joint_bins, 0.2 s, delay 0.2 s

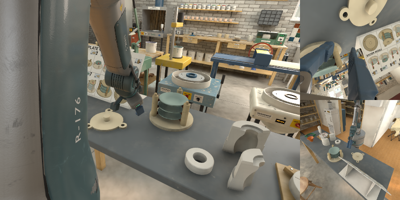R joints -22 15 127 14 -8 38, 575 211 986, 68 24 -70, 30 78 55, 44. Torso joints 118. Base. Camera 37 -90 1316, 82 34 -46, 41 -91 6

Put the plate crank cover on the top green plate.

123 131 120 113 145 124 125 128 128 128 128
